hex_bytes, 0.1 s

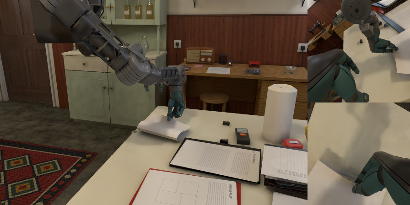R 77 489 1207, -34 76 -55, 53 64 56, 0, tips 15 36 126, 17 50 125, 6 45 65, -10 42 57. L -2 383 1368, 0 100 1, -99 0 17, 35, tips 15 -12 124, 15 -81 125, 6 -44 74, -10 -40 66. Base. Camera 539, 0 32 95, 100 1 0

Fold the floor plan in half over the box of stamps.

806803801800800800FFF800800800800800800800800800800800800800800800800800800A30800800800800800800800800800800800800800800800
